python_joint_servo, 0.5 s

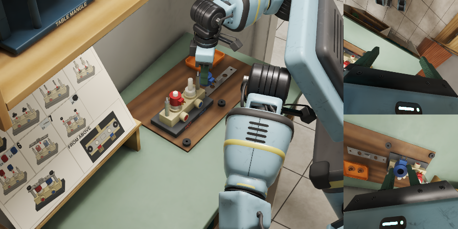R joints 138 45 -90 97 -76 100 -132, 520 -237 159, 0 0 -100, -10 99 1, 33. L joints 150 38 -68 116 131 -112 91, 331 155 301, 0 0 -100, 0 100 0, 110. Torso joints 347. Base. Camera 320 846 1110, 19 -68 -71, -97 -26 -1
right.servo_j([2.415, 0.780, -1.566, 1.700, -1.323, 1.754, -2.302])
right.gripper.move(0.033)
left.servo_j([2.623, 0.655, -1.182, 2.018, 2.288, -1.959, 1.593])
left.gripper.move(0.110)
torso.move(0.347)
base.move(0.000, 0.000, 0.000)

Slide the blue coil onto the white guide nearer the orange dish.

right.servo_j([2.395, 0.699, -1.568, 1.484, -1.373, 1.773, -2.433])
right.gripper.move(0.030)
left.servo_j([2.623, 0.656, -1.182, 2.019, 2.288, -1.959, 1.594])
